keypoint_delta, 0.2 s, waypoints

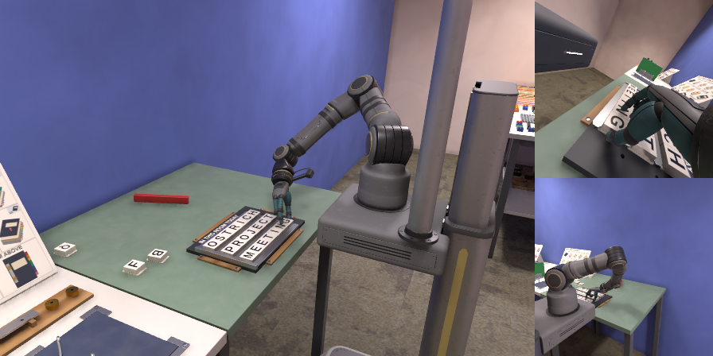R 66 553 1127, 17 90 -41, -43 -31 -85, 28, tips 12 11 105, 13 67 106, 6 36 62. Base. Camera 587, 1 35 93, 100 -3 0

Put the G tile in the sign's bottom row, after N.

R500487501498499495501502503t500504500i500497500m500500500 B500500500
